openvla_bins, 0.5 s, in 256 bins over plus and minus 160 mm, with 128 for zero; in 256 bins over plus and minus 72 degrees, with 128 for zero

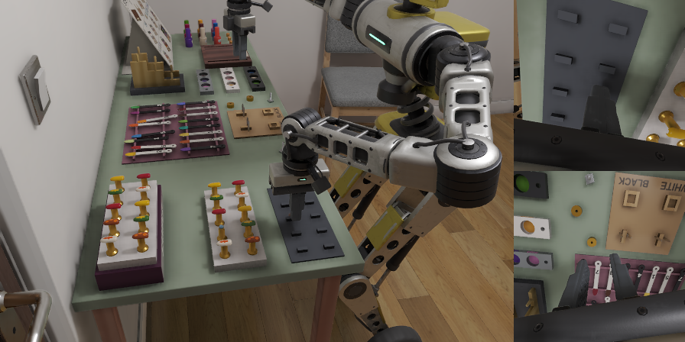R -51 -352 1295, -1 82 57, 49 50 -71, 27. L 82 90 912, 0 82 57, -98 10 -15, 0. Base. Camera 636, 1 -82 -57

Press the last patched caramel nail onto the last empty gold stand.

128 128 128 128 128 128 63 128 135 134 128 128 128 2 128 128 128
